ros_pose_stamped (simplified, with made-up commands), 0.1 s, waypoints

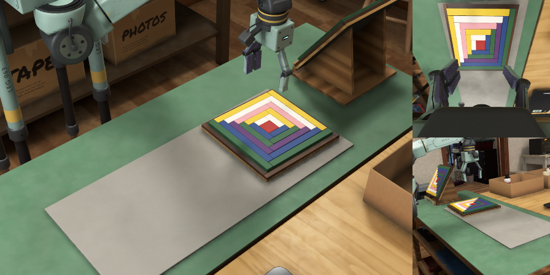R 680 248 993, 0 0 -100, 100 -5 0, 90. Base. Camera 1419 -580 1769, -57 50 -66, 66 75 0
pose: {position: {x: 0.6801, y: 0.2480, z: 0.9927}, orientation: {x: 0.724, y: 0.690, z: 0.000, w: 0.001}}
gripper: {position: 0.0899}
base: {forward: 0.0000, left: 0.0000, turn_left: 0.000}

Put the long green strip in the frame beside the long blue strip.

finished: true
